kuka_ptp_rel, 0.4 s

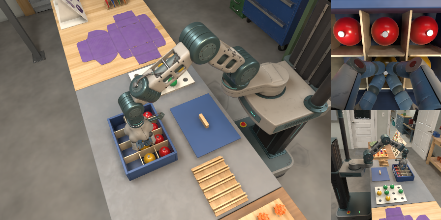R joints 6 -14 38 90 0 53 -41, 659 41 71, 0 0 -100, 66 75 0, 10, tips 0 -15 157, 14 0 157, 0 14 157, -15 0 157. Torso joints 581. Base. Camera 662 509 931, -14 -56 -82, -94 33 -7

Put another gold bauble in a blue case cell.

PTP_REL {A1 -0.05, A2 0.05, A3 -1.64, A4 -0.32, A5 0.00, A6 1.93, A7 0.00}
GRIP(19.7)
SET_thumb({thumb_x 0.0, thumb_y -3.0, thumb_z 0.1})
SET_index({index_x 3.8, index_y 0.0, index_z -0.1})
SET_middle({middle_x 0.0, middle_y 3.8, middle_z 0.0})
SET_ring({ring_x -2.8, ring_y 0.0, ring_z 0.1})
